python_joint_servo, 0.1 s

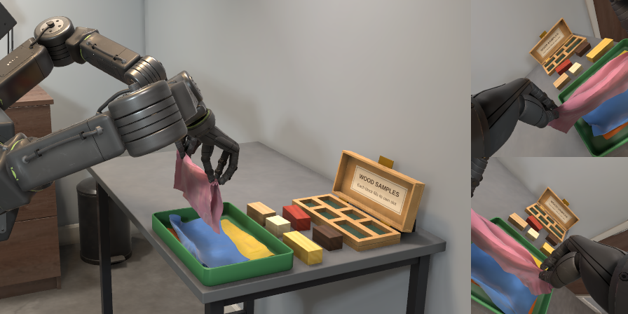R joints 126 45 -113 114 -99 71 -107, 517 -157 978, -5 1 -100, 100 -5 -5, 0, tips 13 26 104, 19 38 104, 3 39 106, -11 38 102, -24 40 91. L joints 124 23 -111 103 85 -68 79, 526 23 977, -5 0 -100, -100 5 5, 0, tips 15 -32 104, 18 -43 106, 4 -44 103, -11 -38 102, -23 -40 92. Torso joints 594. Base. Camera -77 -1316 1412, 46 84 -29, 88 -47 2
right.servo_j([2.195, 0.793, -1.977, 1.995, -1.727, 1.238, -1.869])
right.gripper.move(0.000)
right.move_thumb(0.013, 0.026, 0.104)
right.move_index(0.019, 0.038, 0.104)
right.move_middle(0.003, 0.039, 0.106)
right.move_ring(-0.011, 0.038, 0.102)
right.move_little(-0.024, 0.040, 0.091)
left.servo_j([2.161, 0.399, -1.939, 1.803, 1.481, -1.186, 1.376])
left.gripper.move(0.000)
left.move_thumb(0.015, -0.032, 0.104)
left.move_index(0.018, -0.043, 0.106)
left.move_middle(0.004, -0.044, 0.103)
left.move_ring(-0.011, -0.038, 0.102)
left.move_little(-0.023, -0.040, 0.092)
torso.move(0.594)
base.move(0.000, 0.000, 0.000)

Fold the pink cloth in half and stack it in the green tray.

right.servo_j([2.290, 0.907, -2.051, 2.116, -1.698, 1.235, -1.889])
right.move_thumb(0.015, 0.046, 0.097)
right.move_index(0.016, 0.028, 0.099)
right.move_middle(0.004, 0.032, 0.102)
left.servo_j([2.192, 0.332, -1.926, 1.851, 1.524, -1.208, 1.473])
left.move_thumb(0.018, -0.065, 0.085)
left.move_index(0.015, -0.019, 0.093)
left.move_middle(0.004, -0.040, 0.101)
left.move_ring(-0.010, -0.038, 0.102)
left.move_little(-0.024, -0.040, 0.092)
